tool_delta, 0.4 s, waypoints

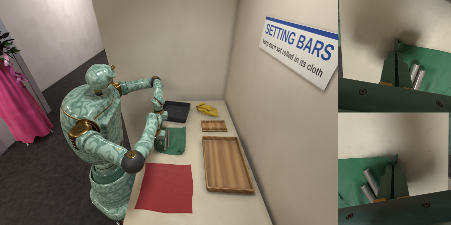R -117 758 722, -1 100 0, -100 -1 10, 2. L -104 759 919, -1 100 -1, 100 1 -7, 2. Base. Camera 786, -3 57 82, 100 5 0

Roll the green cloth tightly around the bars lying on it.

R501505500500500500501 L500497499500500500501 B500500500
